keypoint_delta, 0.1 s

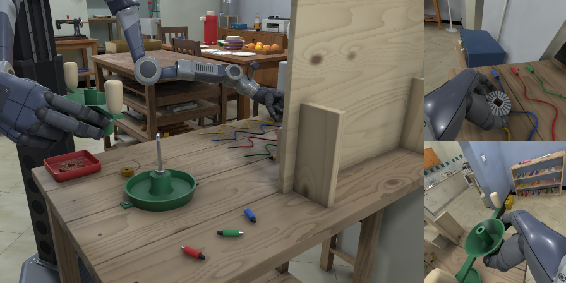R -179 160 502, 62 53 58, 68 0 -73, 49, tips 14 13 125, 23 78 126, 5 77 125, -10 43 56, -22 41 51. L 253 376 1235, 38 67 -64, -86 1 -50, 37, tips 16 -9 125, 15 -79 126, 6 -44 74, -10 -40 66, -21 -39 59. Base. Camera 1209, 0 36 93, 100 0 0

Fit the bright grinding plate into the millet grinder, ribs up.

R499498500511500490491500511t505530493i499485498m500485496r500500500l501500500 L499501499512501508482501491t500483498i501511498m500500497r500500497l500500497 B500500500
